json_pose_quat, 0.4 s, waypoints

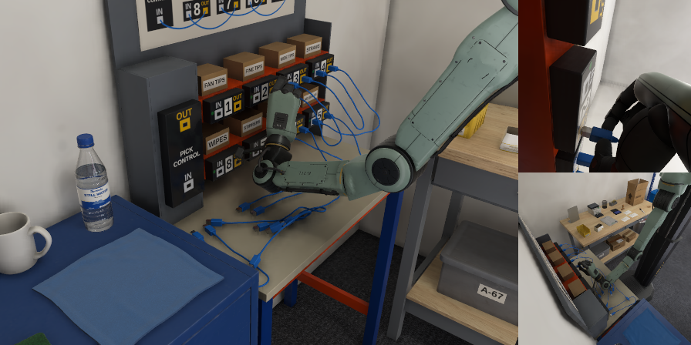R 687 -110 266, 53 -84 10, -11 5 99, 2, tips 23 40 128, 25 68 131, 8 54 75, -14 52 67. Base. Camera -176 830 714, 63 -61 -48, -69 -72 2
{"arm": {"position": [0.687, -0.110, 0.266], "rotation": [0.705, 0.651, 0.163, 0.230], "gripper": 0.002, "thumb": [0.023, 0.040, 0.128], "index": [0.025, 0.068, 0.131], "middle": [0.008, 0.054, 0.075], "ring": [-0.014, 0.052, 0.067]}, "base": [0.000, 0.000, 0.000]}

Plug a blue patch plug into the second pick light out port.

{"arm": {"position": [0.693, -0.109, 0.266], "rotation": [0.706, 0.650, 0.163, 0.229], "gripper": 0.000, "thumb": [0.025, 0.051, 0.124], "index": [0.027, 0.057, 0.125], "middle": [0.008, 0.054, 0.076]}}
